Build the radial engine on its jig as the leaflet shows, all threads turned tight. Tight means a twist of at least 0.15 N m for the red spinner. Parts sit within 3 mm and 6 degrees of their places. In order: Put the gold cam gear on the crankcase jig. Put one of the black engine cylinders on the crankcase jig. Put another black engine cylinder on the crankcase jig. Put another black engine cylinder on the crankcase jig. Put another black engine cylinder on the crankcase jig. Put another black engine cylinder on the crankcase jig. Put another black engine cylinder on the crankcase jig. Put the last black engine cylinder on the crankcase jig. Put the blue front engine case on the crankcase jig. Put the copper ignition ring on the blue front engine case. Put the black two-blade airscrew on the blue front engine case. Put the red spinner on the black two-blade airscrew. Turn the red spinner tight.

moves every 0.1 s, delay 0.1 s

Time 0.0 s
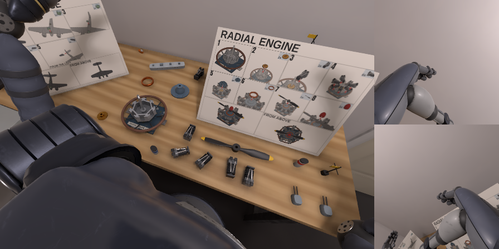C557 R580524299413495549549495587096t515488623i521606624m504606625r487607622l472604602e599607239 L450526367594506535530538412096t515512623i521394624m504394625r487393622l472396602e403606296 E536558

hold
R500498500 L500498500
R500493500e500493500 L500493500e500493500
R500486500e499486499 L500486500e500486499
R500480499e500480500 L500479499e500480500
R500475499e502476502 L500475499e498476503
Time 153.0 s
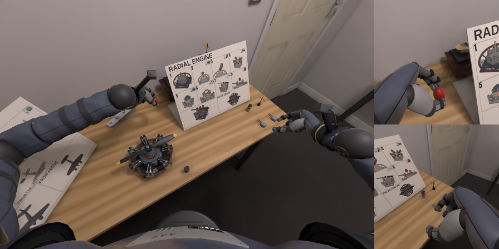C554 R583615331449579535557500582021t515522624i515572625m507543574r490540566l479539560e628592222 L467616359541588525551500414021t515472624i524437625m507435625r490457556l478458551e390586288 E500554

L509483478500496500500
L505490487499498500500
hold
Lt501492498i499505499m500503499
Lt501493498i499504499
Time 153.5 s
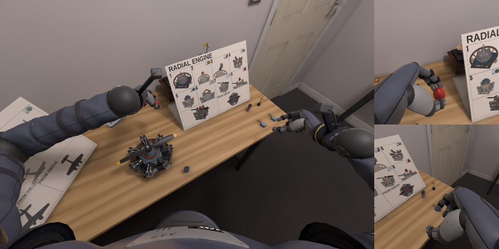C554 R583615331449579535557500582021t515522624i515572625m507543574r490540566l479539560e628592222 L470610351540588527556500417021t515472624i524437625m507435625r490457556l478458551e391586289 E500554

B499500501
Lr500500501l501500501 B491500507
B476500517
B461499528
B453499535
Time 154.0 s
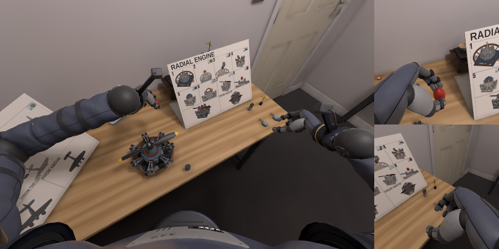C554 R583615330449579535557501582021t515522624i515572625m507543574r490540566l479539560e628591219 L470610350540588526556499417021t515472624i524437626m507435625r490457557l479458552e390586283 E500554

R498497495 L498497494 B452498535
B459499529
B473499519
R503503504 L503502505
hold
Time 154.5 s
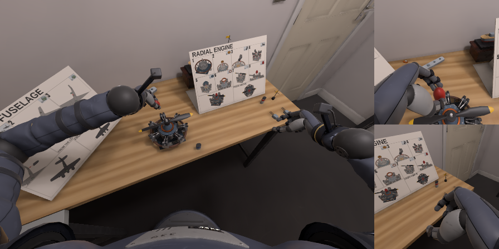C553 R583614332450579536557499582021t515522624i515572625m507543574r490540566l479539560e628592223 L470609351540587527556500417021t515472624i524437626m507435625r490457557l479458552e391586290 E500554

hold
hold
hold
hold
hold
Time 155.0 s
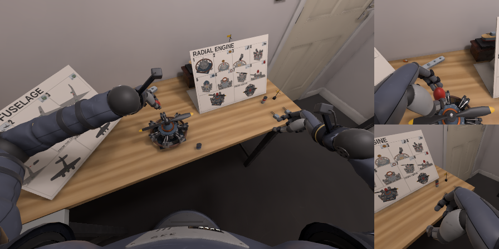C554 R583615331449579535557500582021t515522624i515572625m507543574r490540566l479539560e628592222 L471610351540588527556500417021t515472624i524437626m507435625r490457557l479458552e392586289 E500554

L500501502
hold
hold
L507505494500497501500
L514513490500493501500
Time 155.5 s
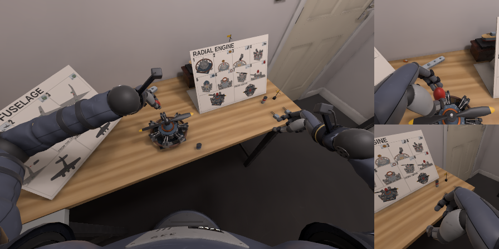C554 R583615331449579535557500582021t515522624i515572625m507543574r490540566l479539560e628592222 L471610351540588527556500417021t515472624i524437626m507435625r490457557l479458552e393587290 E500554

L518519489501491501500
L518522489501492502500
L512522492500494501500
L506518496500497500500
L501510498
